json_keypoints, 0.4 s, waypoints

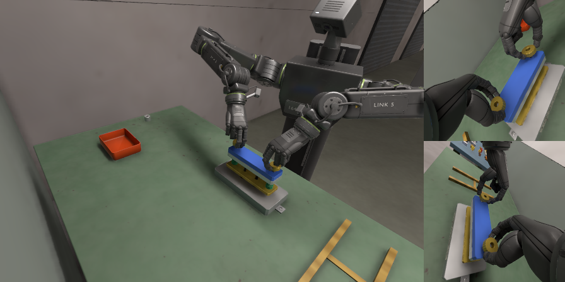R 498 -144 988, 0 -1 -100, 81 59 0, 25, tips 13 19 104, 20 57 105, 5 57 105, -8 34 53, -18 33 47. L 541 -8 987, 0 0 -100, -75 66 0, 25, tips 13 -20 104, 20 -57 105, 6 -58 105, -8 -33 52, -17 -33 47. Camera 1062 68 1368, -74 -40 -54, -51 86 7
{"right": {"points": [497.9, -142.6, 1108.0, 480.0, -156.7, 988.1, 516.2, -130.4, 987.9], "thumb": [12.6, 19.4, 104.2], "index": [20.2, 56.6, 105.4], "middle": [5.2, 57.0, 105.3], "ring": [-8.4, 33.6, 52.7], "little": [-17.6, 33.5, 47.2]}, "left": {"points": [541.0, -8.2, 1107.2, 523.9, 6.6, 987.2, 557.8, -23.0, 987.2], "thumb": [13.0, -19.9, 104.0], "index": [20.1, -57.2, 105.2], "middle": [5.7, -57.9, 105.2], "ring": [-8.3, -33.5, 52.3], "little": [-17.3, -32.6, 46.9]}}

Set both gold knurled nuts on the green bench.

{"right": {"points": [497.5, -143.4, 1116.3, 489.1, -156.5, 996.4, 506.3, -132.1, 996.2], "thumb": [13.4, 33.0, 100.7], "index": [18.6, 48.2, 102.8], "middle": [5.3, 48.3, 101.9], "ring": [-8.4, 33.5, 50.4], "little": [-17.5, 33.2, 44.4]}, "left": {"points": [540.5, -9.5, 1116.1, 526.8, -3.2, 996.1, 554.8, -14.6, 996.1], "thumb": [13.9, -30.1, 101.9], "index": [19.8, -52.4, 104.4], "middle": [5.3, -51.0, 102.5], "ring": [-8.2, -33.4, 49.3], "little": [-17.4, -33.1, 44.1]}}
